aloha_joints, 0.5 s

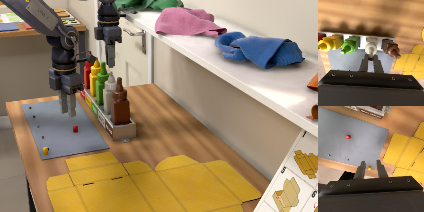R joints -8 27 -1 113 -28 46 6, 415 -184 124, 0 0 -100, 36 -93 0, 31. L joints -39 66 -28 41 7 85 23, 587 -59 220, 0 0 -100, 0 -100 0, 14. Torso joints 572. Base. Camera 160 -1517 678, 35 86 -37, 93 -38 0
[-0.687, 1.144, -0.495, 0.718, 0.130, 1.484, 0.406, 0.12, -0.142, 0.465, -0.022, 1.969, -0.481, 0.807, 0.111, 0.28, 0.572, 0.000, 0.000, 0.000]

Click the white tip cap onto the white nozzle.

[-0.686, 1.145, -0.494, 0.718, 0.131, 1.479, 0.406, 0.00, -0.115, 0.411, -0.070, 2.262, -0.624, 0.574, 0.075, 0.28, 0.572, 0.000, 0.000, 0.000]
